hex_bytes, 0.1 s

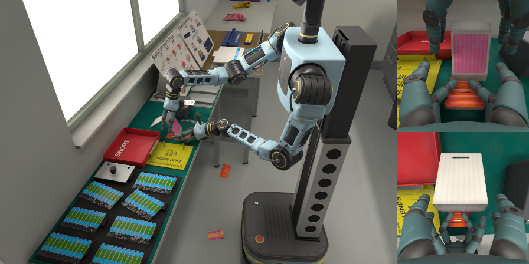R -151 799 1154, -14 99 4, 29 0 96, 112, tips 19 -66 131, 19 66 131, -19 66 131, -19 -66 131. L -110 844 1123, -92 29 27, 29 0 96, 112, tips 19 66 131, 19 -66 131, -19 -18 131, -19 18 131. Base. Camera 1675, -2 60 80, 100 3 0

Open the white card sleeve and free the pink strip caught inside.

7CF80A7FC80080080000B800800800800800800800800800800800800800800800800800800000800800800800800800800800800800800800800800800
